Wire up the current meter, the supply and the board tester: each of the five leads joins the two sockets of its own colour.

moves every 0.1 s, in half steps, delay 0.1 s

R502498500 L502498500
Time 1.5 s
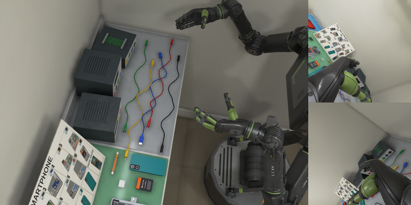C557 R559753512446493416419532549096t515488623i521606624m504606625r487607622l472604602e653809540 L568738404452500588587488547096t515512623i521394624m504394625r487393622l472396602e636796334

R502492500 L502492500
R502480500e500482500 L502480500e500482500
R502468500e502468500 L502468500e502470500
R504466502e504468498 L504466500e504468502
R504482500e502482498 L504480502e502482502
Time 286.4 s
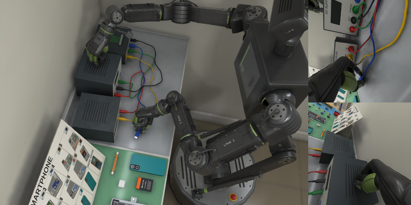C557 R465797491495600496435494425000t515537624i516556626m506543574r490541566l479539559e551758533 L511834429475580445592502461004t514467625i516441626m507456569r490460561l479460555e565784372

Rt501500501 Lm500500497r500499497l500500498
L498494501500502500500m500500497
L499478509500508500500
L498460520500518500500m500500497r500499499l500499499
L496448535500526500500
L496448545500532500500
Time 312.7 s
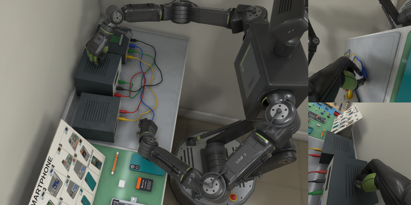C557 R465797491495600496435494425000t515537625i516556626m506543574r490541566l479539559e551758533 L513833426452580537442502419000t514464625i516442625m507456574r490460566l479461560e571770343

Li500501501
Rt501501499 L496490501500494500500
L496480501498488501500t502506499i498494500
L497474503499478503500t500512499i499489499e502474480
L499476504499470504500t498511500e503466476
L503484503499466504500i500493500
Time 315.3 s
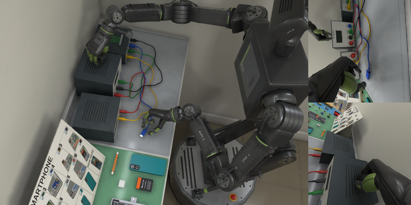C557 R465797491495600496435494425000t515538624i516556626m506543574r490541566l479539559e551758533 L520827427447567448571502430017t515476624i515431625m507456574r490460566l479461560e596804368

L498502501500492500500
L497502499500498500500
hold
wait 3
Rt501500501
L495500497
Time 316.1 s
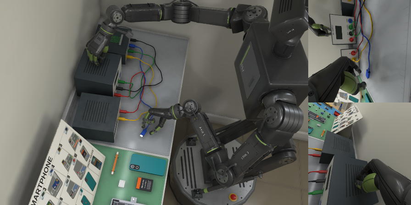C557 R465797491495600496435494425000t515538624i516556626m506543574r490541566l479539559e551758533 L520827427450567445575503434017t515476624i515431625m507456574r490460566l479461560e596805370

hold
Rt501499500
L497502499
hold
L495506506499490498500
L492512513497480497500
L491514518496476495500
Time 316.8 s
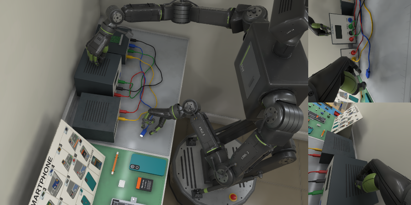C557 R465797491495600496435494425000t514537624i516556626m506543574r490541566l479539559e551758533 L520828428453567442579502438017t515476624i515431625m507456574r490460566l479461560e596806375

L492514515496478495500
L495516510499486496500
L497518503499494498500
L499516496
hold
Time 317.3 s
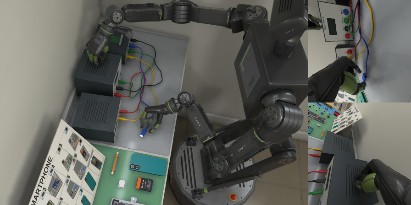C557 R465797491495600496435494425000t515538624i516556626m506543574r490541566l479539559e551758533 L519832430463567435586498449017t515476624i515431625m507456574r490460566l479461560e595807383

Rt501499501 L497502499
hold
hold
L496502499
L494506502
L494508502
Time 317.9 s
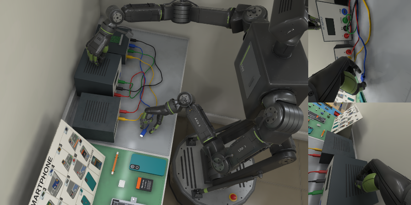C557 R465797491495600496435494425000t515538624i516556626m506543574r490541566l479539559e551758533 L519833430463567435586498449017t515476624i515431625m507456574r490460566l479461560e595807383

L496506499
L497506499
L497508499
Rt501498500 L497508499
L499510498
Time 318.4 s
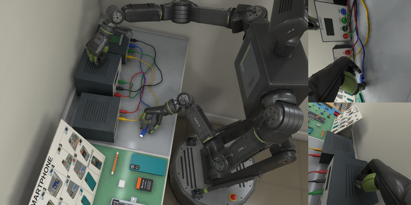C557 R465797491495600496435494425000t515538624i516556626m506543574r490541566l479539559e551758533 L519834431463567435586499449016t515476624i515431625m507456574r490460566l479461560e595807384

L497500499
Rt501498501
hold
L497502497
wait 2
L499502496t500494500i500504500
hold
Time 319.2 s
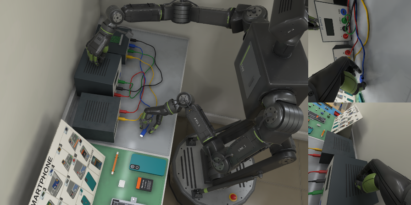C557 R465797491495600496435494425000t515537624i516556626m506543574r490541566l479539559e551758533 L519834431463567435586498449016t515475624i515431625m507456574r490460566l479461560e595807384

Rt501498502 L499502498t500494500i500505500
Lt500495500i500506500
Lt500496500
Lt500496500i501506500
Lt500496500i501507500
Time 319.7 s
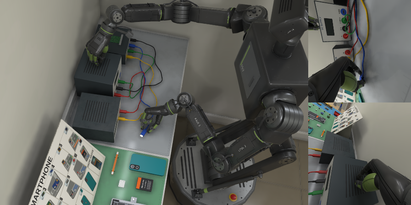C557 R465797491495600496435493425000t515538625i516556626m506543574r490541566l479539559e551758533 L519834431463567435586498449005t515467625i515436626m507457574r490460566l479461560e595807384

Lt500495500i501508499
Rt501498500 Lt500500499i501503499
Lt500500499i500500499
Lt500502500i500498500
Lt500503500i499496500
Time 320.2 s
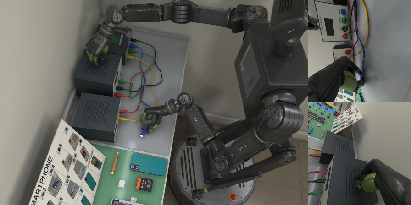C557 R465797491495600496435494425000t515537624i516556626m506543574r490541566l479539559e551758533 L519834431463567435586498449005t515467624i515436626m507456574r490460566l479461560e595807384

Lt500504500i499495500
hold
L497500499
Li499496500
L495500497i500497500
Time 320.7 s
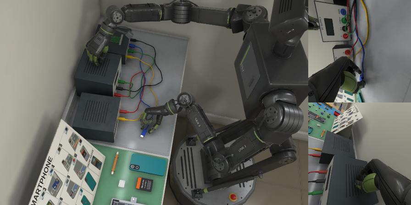C557 R465797491495600496435494425000t514537624i516556626m506543574r490541566l479539559e551758533 L519834431463567435586498449011t515471624i514432626m507456574r490460566l479461560e595807383

L494500494i500501500
L493500492i500502500
Li500503500
hold
Lt500495500i501508499
hold
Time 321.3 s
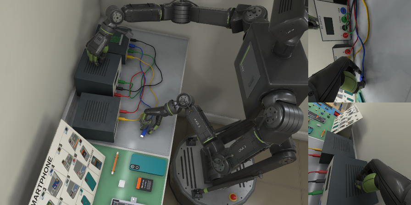C557 R465797491495600496435494425000t515537624i516556626m506543574r490541566l479539559e551758533 L519834430463567435586498449011t515471624i515434626m507457574r490460566l479461560e595807383

Li501507500
Lt500499500i500501500
L497502497t501495498i501505498m500500499r500499499l500500499
L497502497t501489496i501510496m500500497r500500497l501500497
Lt501487496i502512496
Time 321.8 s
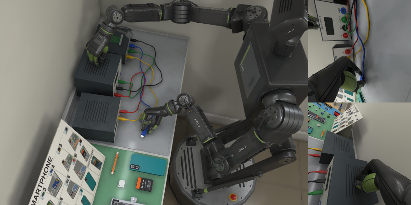C557 R465797491495600496435494425000t515537624i516556626m506543574r490541566l479539559e551758533 L519834429463567435586498449005t515468624i516439625m507456574r490460566l478461559e595807383

Lm500500497r500500497
Lm500500497r500500497l501500497
Lm500500497
Li502512496m500500497r500500497
Lm500500497r499500497l500500498
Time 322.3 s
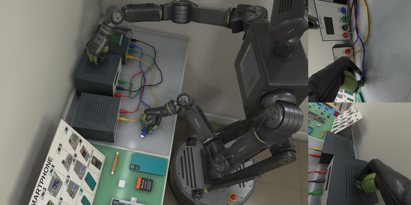C557 R465797491495600496435494425000t515537624i516556626m506543574r490541566l479539559e551758533 L519834429463567435586498449004t515467624i516440625m507456569r491460561l480461555e595807383

hold
Lm500500497r500499497l500500498
hold
Rt501499501 Lm500500497r500499498l500499498
L497496499
L497490499
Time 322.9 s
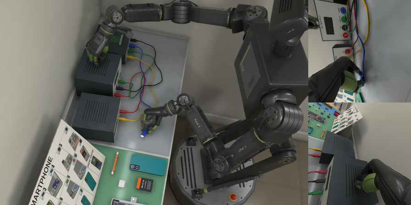C557 R465797491495600496435494425000t515537624i516556626m506543574r490541566l479539559e551758533 L519834429463567435586498449004t515467624i516440625m507456564r490459557l479460552e595807383

L496484501t502488496m500499499r500499499l500499499
L496480501
L495476504
L494474508r499498500l500499500
L494474513
